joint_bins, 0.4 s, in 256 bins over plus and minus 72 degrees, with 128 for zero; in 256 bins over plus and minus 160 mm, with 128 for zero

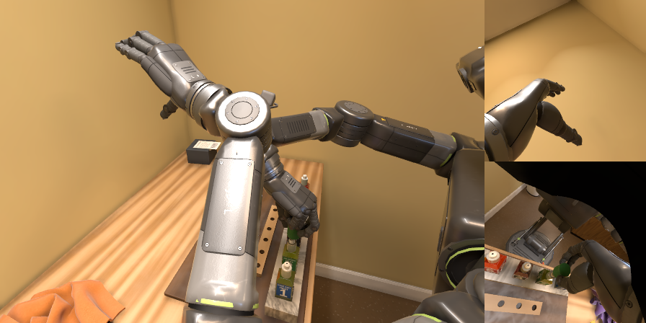R joints 115 -17 -88 55 139 -109 -107, 363 150 183, 1 0 -100, -99 -14 -1, 22, tips 16 29 124, 24 66 125, 5 65 125, -10 42 56, -22 42 50. L joints 103 58 -55 113 19 -57 60, 603 276 488, 94 0 -34, -34 0 -94, 96, tips 15 12 123, 21 -106 124, 4 -106 125, -13 -107 122, -28 -104 102. Torso joints 173. Camera 199 527 574, 55 -68 -49, -78 -62 -2

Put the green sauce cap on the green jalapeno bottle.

127 128 128 129 127 128 128 17 128 128 128 128 128 128 128 128 128 128 128 128 128 128 128 128 128 128 128 128 128 128 255 128 128 128 128 128 128 128 128 128 128 128 128 128 128 128 128
